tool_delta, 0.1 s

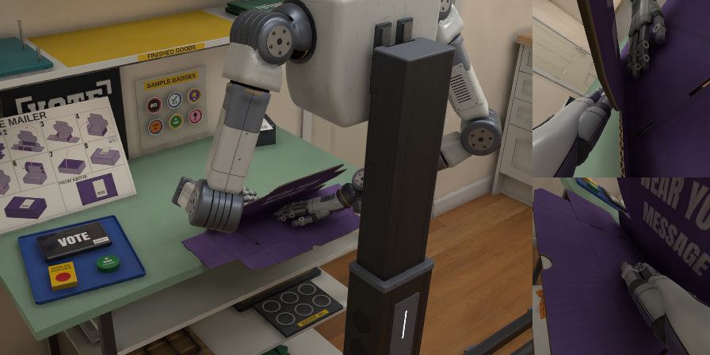R 127 986 1512, -24 97 -1, -96 -24 14, 32, tips 55 104 74, 27 145 94, 5 158 97, -18 147 93, -40 123 85. L -101 943 1516, 1 93 37, -72 26 -64, 28, tips 52 -106 74, 27 -143 97, 5 -153 102, -18 -145 97, -39 -121 88. Base. Camera 1766, 0 47 88, 100 0 0

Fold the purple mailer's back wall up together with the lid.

R501488514509502500484t501500500i499493509m498477521r500487513l500499501 L503502506501498501503t509503499i500500500m500500500r500500501l499498497 B500500500
